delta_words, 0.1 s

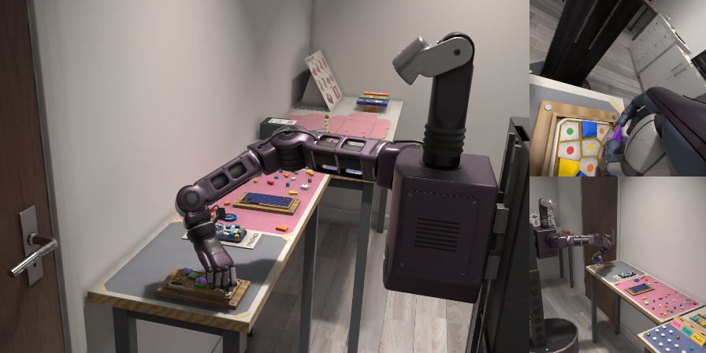R -77 649 1066, 0 100 0, 64 -1 -77, 11, tips 14 22 90, 14 55 91, 6 36 60, -8 34 54, -18 33 49. Base. Camera 1500, 1 34 94, 100 -3 0

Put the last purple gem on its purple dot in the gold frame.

R down 5 close 1t500501500i500499500m500500501r500500500l499500500 B500500500
